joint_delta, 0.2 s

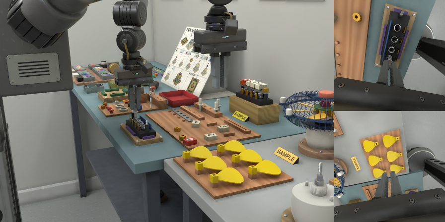R joints 134 47 -129 120 -71 22 63, 450 -350 1073, 0 0 -100, -100 -7 0, 8. L joints 107 -3 -112 128 -62 0 -47, 330 29 935, 0 0 -100, -100 -8 0, 7. Torso joints 748. Base. Camera 69 -1175 1274, 28 92 -28, 95 -30 -3

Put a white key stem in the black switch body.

R500500500500500500500501 L484497488495500483496493 B500500500
